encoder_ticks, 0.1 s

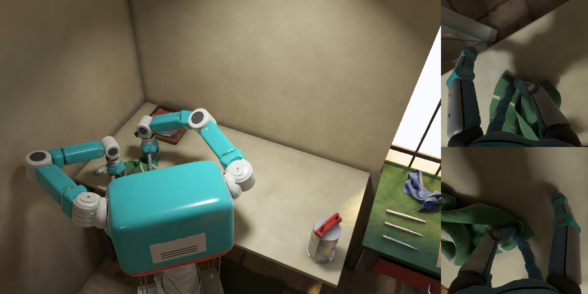R joints 102 12 -102 58 -69 69 -16, 519 18 15, 0 -1 -100, -22 -98 1, 0, tips 0 -5 124, 76 0 122, 0 8 124, -82 0 119. L joints 81 54 -82 112 -95 77 141, 425 184 17, 0 0 -100, 39 92 0, 0, tips 0 7 125, 75 0 122, 0 -6 125, -76 0 122. Torso joints 333. Base. Camera -881 63 1460, 68 -19 -71, -27 -96 0
3207,2186,889,2712,1261,2829,1867,0,0,-5,124,76,0,122,0,8,124,-82,0,119,2967,2666,1118,3318,965,2929,3654,0,0,7,125,75,0,122,0,-6,125,-76,0,122,333,0,0,2048

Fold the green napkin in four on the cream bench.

3227,2202,899,2726,1272,2846,1881,0,0,19,106,76,0,122,0,-25,97,-85,0,117,2983,2680,1134,3328,991,2942,3635,0,0,-21,105,75,0,122,0,28,95,-75,0,122,333,0,0,2048
